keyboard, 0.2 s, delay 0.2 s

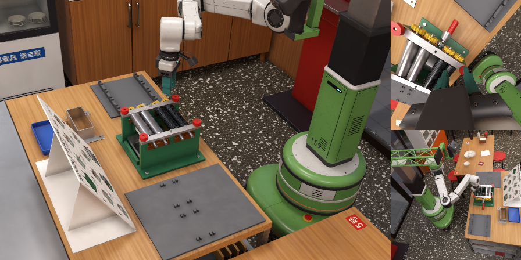R -34 935 1441, 0 100 0, 28 0 96, 36. Base. Camera 1953, 4 61 79, 100 -6 0

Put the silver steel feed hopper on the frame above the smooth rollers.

> a6 r1 s4 q6
